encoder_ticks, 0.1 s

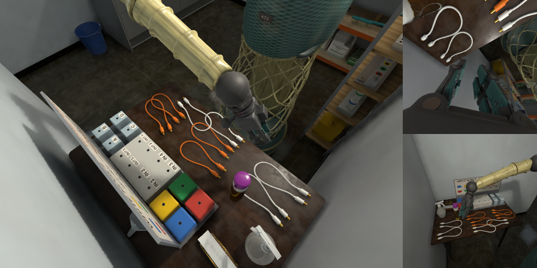R joints 101 13 72 102 120 51 -46, 580 249 216, -27 41 -87, -85 -53 1, 27. Torso joints 662. Base. Camera 951 336 801, -36 -35 -86, -65 76 -4
3203,2195,2872,3213,3415,2627,1523,27,662,0,0,2048

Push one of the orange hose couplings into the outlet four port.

3167,2251,2857,3210,3398,2553,1559,27,661,0,0,2048
